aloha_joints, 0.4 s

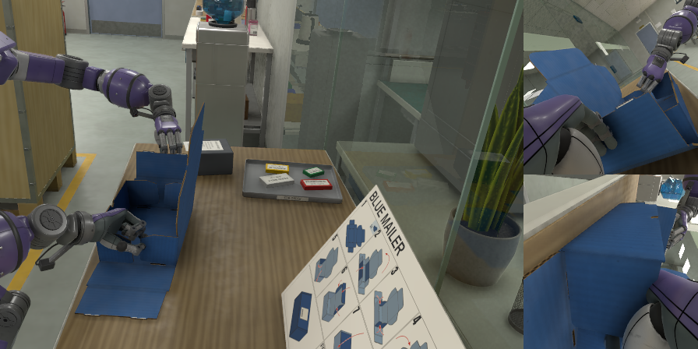R joints 64 58 -62 118 12 -21 -23, 541 -122 48, 88 -1 -47, 3 100 3, 0, tips 17 40 107, 19 54 109, 7 45 63, -10 43 56. L joints 82 65 -62 86 142 -54 -82, 528 224 92, 15 -46 -88, -28 83 -48, 45, tips 15 -17 124, 21 -76 125, 4 -77 125, -12 -78 122. Torso joints 383. Base. Camera 715 -982 636, 6 90 -42, 100 -3 8
[1.435, 1.135, -1.088, 1.493, 2.471, -0.939, -1.430, 0.47, 0.015, -0.017, 0.124, 0.021, -0.076, 0.125, 0.004, -0.077, 0.125, -0.012, -0.078, 0.122, 1.111, 1.014, -1.078, 2.066, 0.204, -0.370, -0.393, 0.00, 0.017, 0.040, 0.107, 0.019, 0.054, 0.109, 0.007, 0.045, 0.063, -0.010, 0.043, 0.056, 0.383, 0.000, 0.000, 0.000]

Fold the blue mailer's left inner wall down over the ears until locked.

[1.379, 0.971, -1.028, 1.421, 2.533, -1.010, -1.544, 0.47, 0.015, -0.017, 0.124, 0.021, -0.076, 0.125, 0.004, -0.077, 0.125, -0.012, -0.078, 0.122, 1.038, 0.994, -1.030, 2.053, 0.115, -0.349, -0.380, 0.00, 0.020, 0.055, 0.097, 0.022, 0.039, 0.099, 0.007, 0.045, 0.063, -0.010, 0.043, 0.056, 0.382, 0.000, 0.000, 0.000]
